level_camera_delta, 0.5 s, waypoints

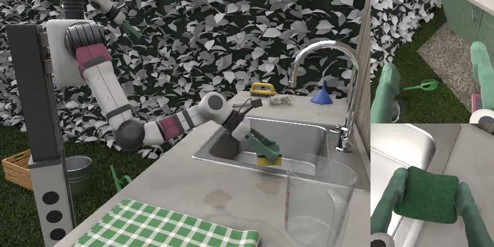R 242 331 726, 80 58 -16, -20 0 -98, 67. L -246 25 1375, 57 66 50, 57 12 -81, 100. Camera 1311, 0 33 95, 100 0 0

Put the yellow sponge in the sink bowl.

R497493526500499500498 L500500499500500500500
